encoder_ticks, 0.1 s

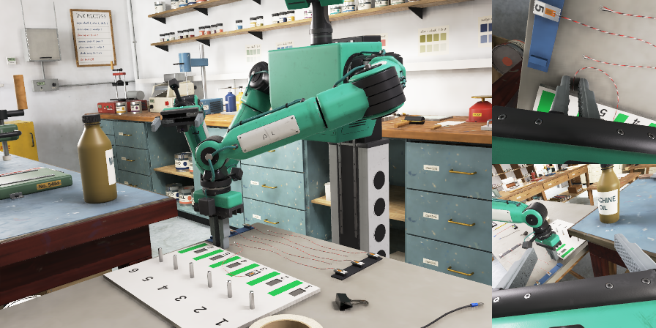R joints 23 19 -16 129 -132 61 -3, 573 -74 259, 66 74 -17, 74 -67 -4, 110. L joints 87 36 -106 84 90 -72 59, 656 225 12, -1 0 -100, -19 98 0, 13. Torso joints 648. Camera 1261 1104 393, -61 -77 -19, -78 63 -6
2313,2262,1870,3515,548,2745,2008,110,3039,2461,843,2999,3068,1223,2714,13,648

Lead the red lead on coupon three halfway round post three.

2314,2262,1870,3514,548,2745,2008,110,3036,2459,842,2995,3068,1225,2712,10,648
